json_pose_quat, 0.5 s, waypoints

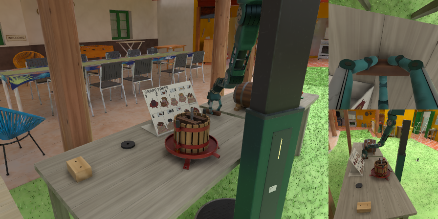R 521 -166 47, 5 -8 -100, -100 -1 -5, 32, tips 0 -23 152, 17 10 152, -27 15 153. Base. Camera -746 808 619, 86 -39 -34, -42 -91 -1
{"arm": {"position": [0.521, -0.166, 0.047], "rotation": [0.011, 0.710, -0.702, 0.044], "gripper": 0.032, "thumb": [0.000, -0.023, 0.152], "index": [0.017, 0.010, 0.152], "middle": [-0.027, 0.015, 0.153]}, "base": [0.000, 0.000, 0.000]}

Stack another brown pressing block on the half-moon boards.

{"arm": {"position": [0.520, -0.165, 0.136], "gripper": 0.018, "thumb": [0.000, -0.021, 0.151], "index": [0.014, 0.008, 0.150], "middle": [-0.020, 0.012, 0.151]}}
